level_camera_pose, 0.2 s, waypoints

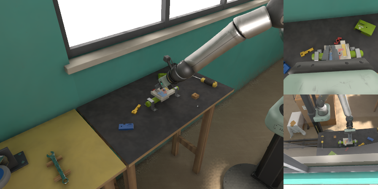R 68 554 846, -45 70 55, 77 0 64, 8. Camera 1513, -2 58 81, 100 3 0
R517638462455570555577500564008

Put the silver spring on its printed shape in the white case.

R517641462455570555577500564000
